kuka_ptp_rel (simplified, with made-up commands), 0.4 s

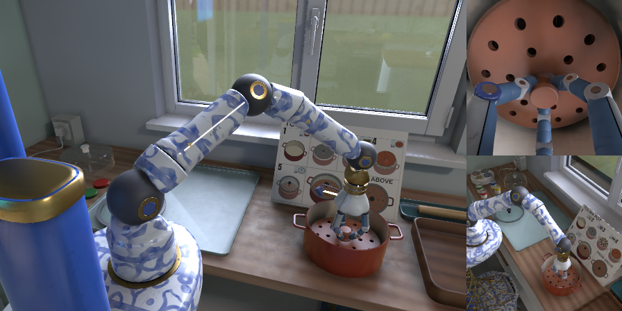R joints 30 57 -36 79 38 56 -34, 405 -436 63, 1 1 -100, 75 -66 0, 20, tips 0 -19 146, 16 9 145, -15 8 145. Torso joints 556. Base. Camera -427 -357 702, 85 27 -45, 30 -95 1

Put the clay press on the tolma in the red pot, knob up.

PTP_REL {A1 0.09, A2 0.25, A3 0.10, A4 -0.16, A5 0.06, A6 -0.10, A7 0.01}
GRIP(25.0)
SET_thumb({thumb_x 0.0, thumb_y -23.5, thumb_z 10.5})
SET_index({index_x 22.7, index_y 16.4, index_z 15.6})
SET_middle({middle_x -22.2, middle_y 15.8, middle_z 13.0})
